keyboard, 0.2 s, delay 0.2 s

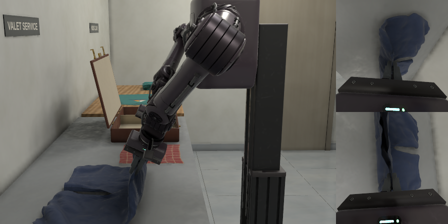R -105 406 1398, -39 84 -38, -91 -42 -1, 3. L -102 407 1070, -39 84 37, -91 -42 0, 3. Base. Camera 571, 0 21 98, 100 0 0

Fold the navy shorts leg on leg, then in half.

R> d9 f13 j1 x3 L> d9 f13 j1 x3
